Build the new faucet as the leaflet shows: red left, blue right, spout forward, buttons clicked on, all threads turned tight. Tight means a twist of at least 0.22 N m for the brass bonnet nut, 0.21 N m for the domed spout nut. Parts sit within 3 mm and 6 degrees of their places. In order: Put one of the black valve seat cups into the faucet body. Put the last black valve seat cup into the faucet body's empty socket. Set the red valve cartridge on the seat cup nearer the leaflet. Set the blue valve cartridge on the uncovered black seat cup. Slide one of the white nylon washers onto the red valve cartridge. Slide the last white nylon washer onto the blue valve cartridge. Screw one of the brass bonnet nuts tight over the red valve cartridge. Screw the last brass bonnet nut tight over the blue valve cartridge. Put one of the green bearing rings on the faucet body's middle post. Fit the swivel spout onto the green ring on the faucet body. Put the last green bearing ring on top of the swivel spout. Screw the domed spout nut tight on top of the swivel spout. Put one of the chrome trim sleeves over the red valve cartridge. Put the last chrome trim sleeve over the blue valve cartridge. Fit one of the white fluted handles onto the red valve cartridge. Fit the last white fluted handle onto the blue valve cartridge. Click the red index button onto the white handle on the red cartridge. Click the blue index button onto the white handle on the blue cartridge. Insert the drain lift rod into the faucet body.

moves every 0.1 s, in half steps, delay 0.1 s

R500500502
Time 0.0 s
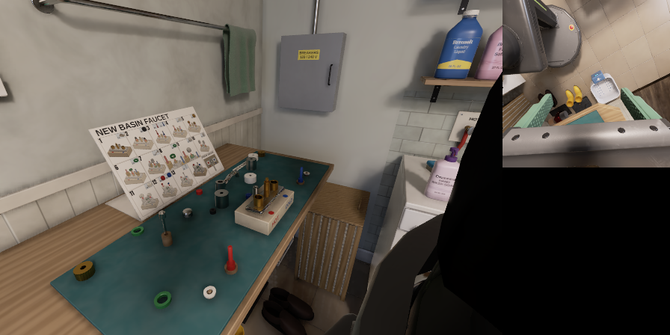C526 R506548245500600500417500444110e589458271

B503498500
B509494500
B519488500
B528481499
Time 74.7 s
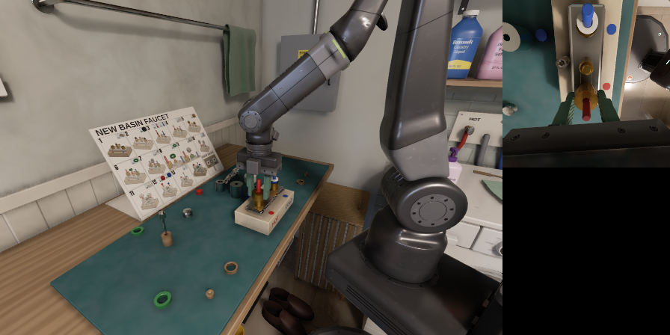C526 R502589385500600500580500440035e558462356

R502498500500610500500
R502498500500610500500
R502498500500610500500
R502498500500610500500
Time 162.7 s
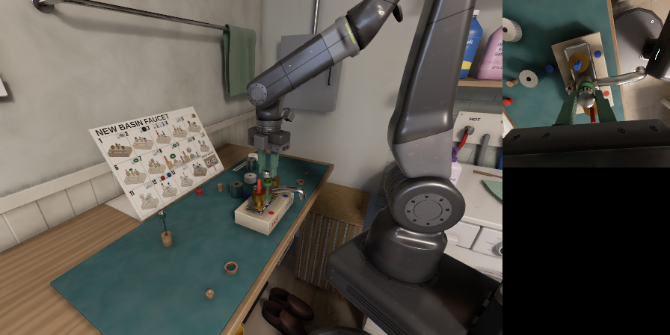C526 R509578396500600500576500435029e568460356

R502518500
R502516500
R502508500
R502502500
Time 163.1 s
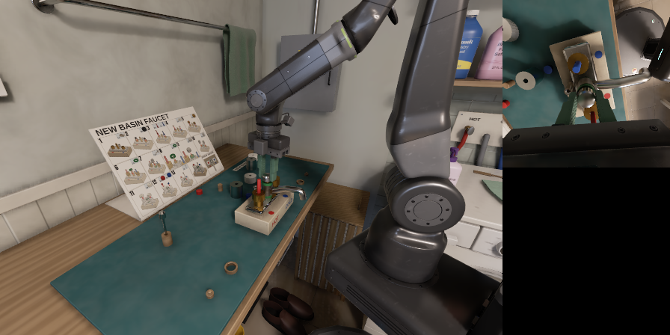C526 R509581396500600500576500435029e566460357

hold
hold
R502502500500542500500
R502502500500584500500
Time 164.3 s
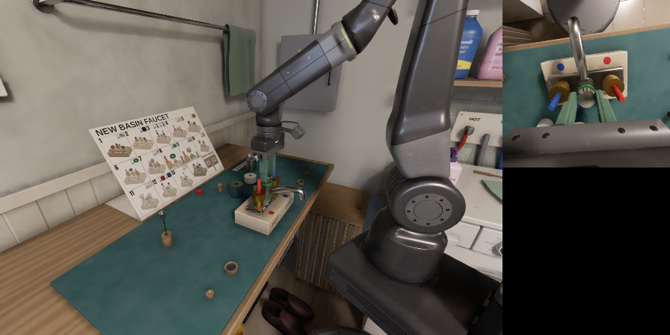C526 R509581396500600500430500428029e566460357

R500502500500602500500
R500502500500602500500
R500502500500602500500
R500502500500602500500
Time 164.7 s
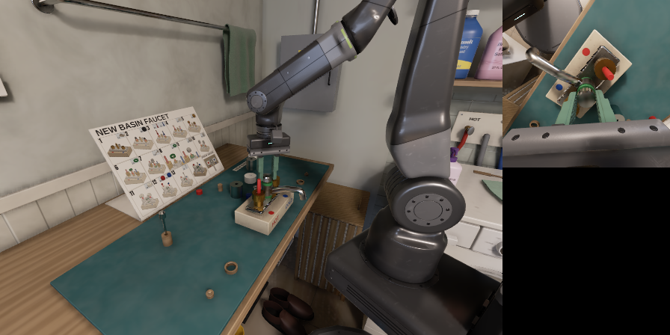C526 R509581396500600500400500496029e566460357

R500502500500602500500
R500502500500602500500
R500502500500602500500
R502502500500602500500
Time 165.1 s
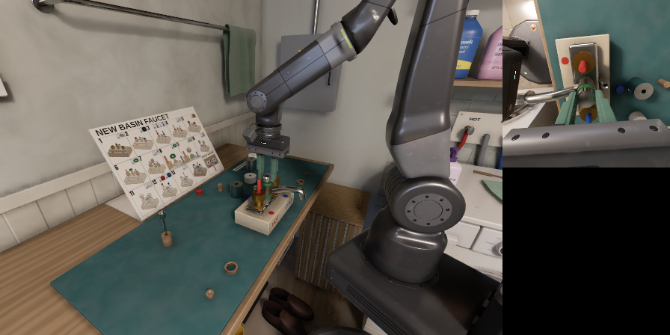C526 R509581396500600500425500566029e565460357

R502502500500602500500
R502502500500602500500
R502502500500602500500
R502502500500596500500
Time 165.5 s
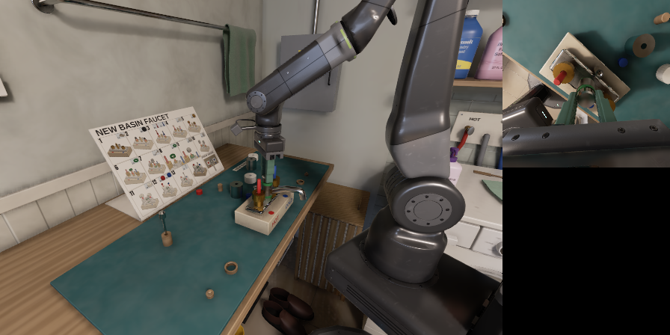C526 R509581396500600500491500600029e565460357

R502502500500560500500
R502502500500522500500
hold
hold
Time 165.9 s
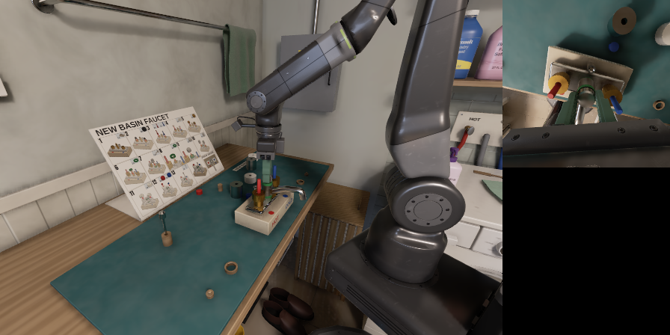C526 R509581396500600500518500598029e565460357

R502502500500498500510
R502502500500494500509
R502502500500486500500
R502502500500472500500
R502502500500440500500
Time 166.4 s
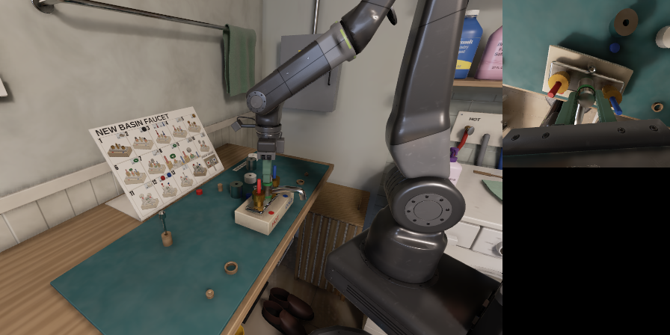C526 R509581396500600500510500599032e565460357

R500500500500408500500
R500498500500394500500
R502498500500390500500
R502500500500390500500
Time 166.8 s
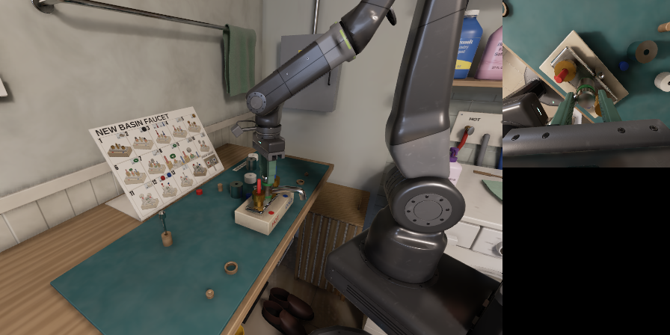C526 R509582396500600500445500584038e565460357

R502500500500392500500
R500498500500392500500
R500498500500390500500
R502500500500390500500
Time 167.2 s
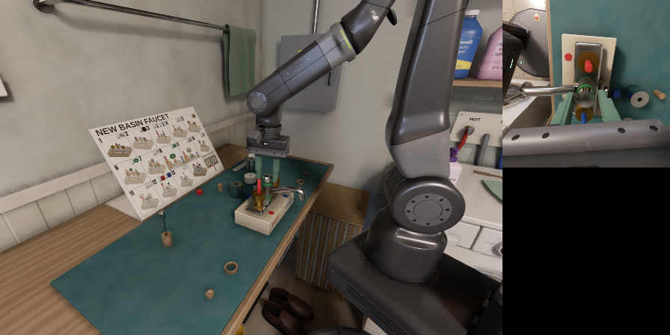C526 R509581396500600500401500516038e565460357

R502500500500390500500
R502498500500390500500
R502498500500392500500
R502500500500392500500
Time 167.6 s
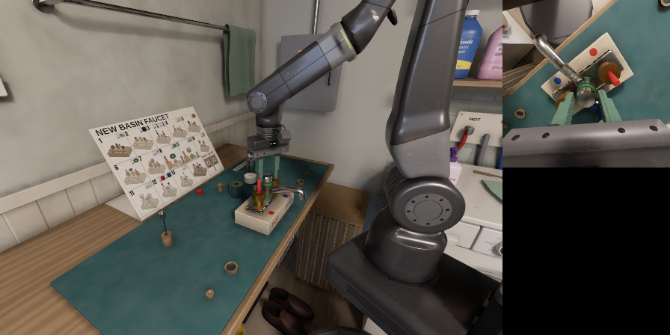C526 R509581396500600500422500438038e565460357

R500500500500390500500
R500498498500390500500
R502498498500390500500
R502500500500390500500
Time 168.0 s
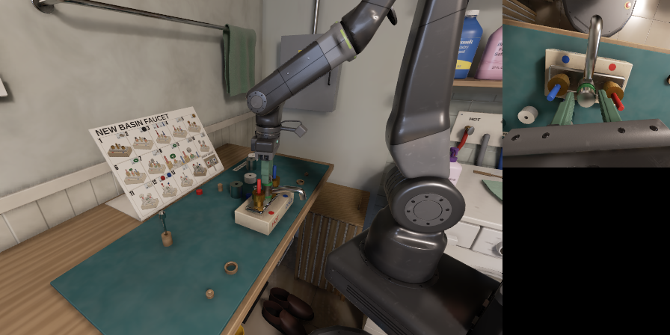C526 R509581396500600500493500400038e566460357

R502500500500392500500
R502498500500392500500
R502498500500390500500
R502500500500390500500
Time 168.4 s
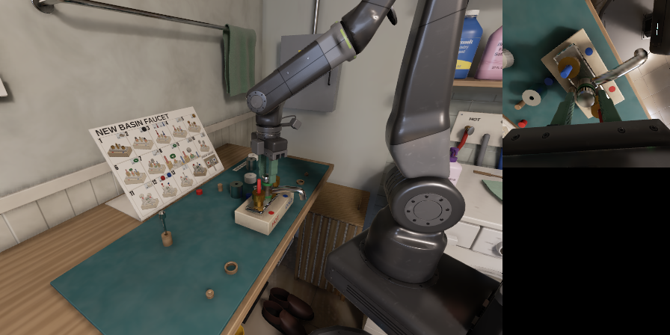C526 R509581396500600500568500427038e565460357

R500500500500390500500
R500498500500390500500
R502498500500392500500
R502500500500392500500
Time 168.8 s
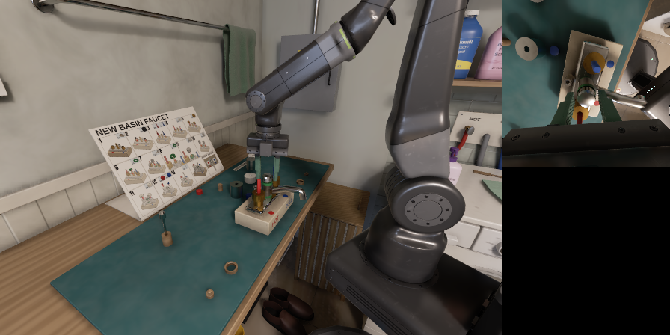C526 R509581396501600500600499502038e565460357

R502500500500390502500
R502500500500390502500
R502498500500398500462
R502498500500438500500
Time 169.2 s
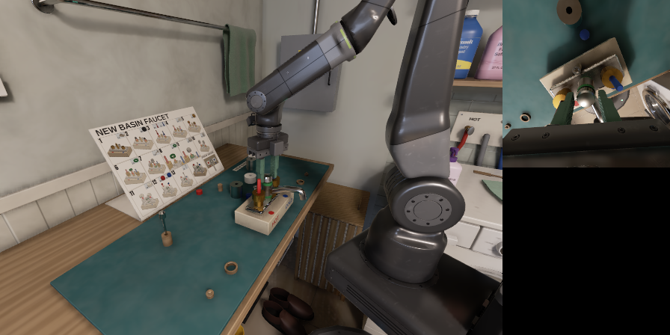C526 R509581396500600500567500574038e565460357

R502500500500484500500
R502500500500512500500
R502500500500528500500
R502500500500562500500
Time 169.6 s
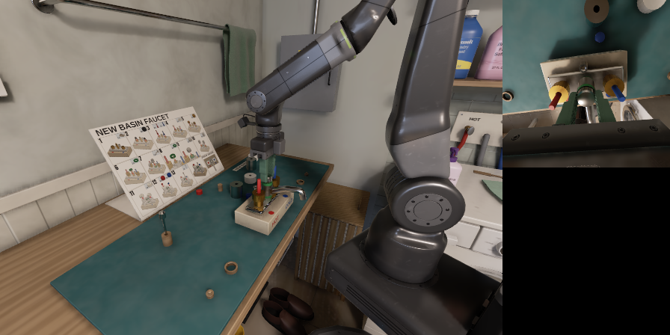C526 R509581396500600500559500581028e565460357

R502500500500594500500
R502500500500606500500
R502500500500608500500
R502500500500610500500
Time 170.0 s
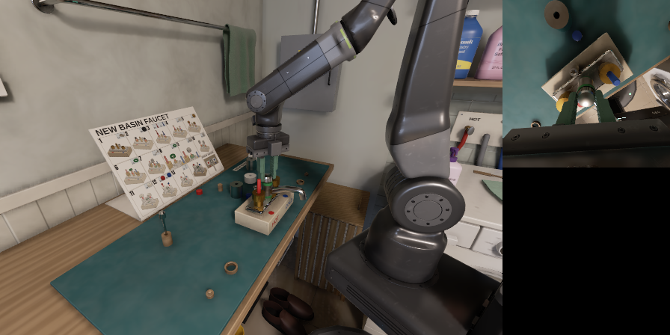C526 R509581396500600500597500525028e565460357

R502500500500610500500
R502500500500610500500
R502500500500610500500
R502500500500608500500
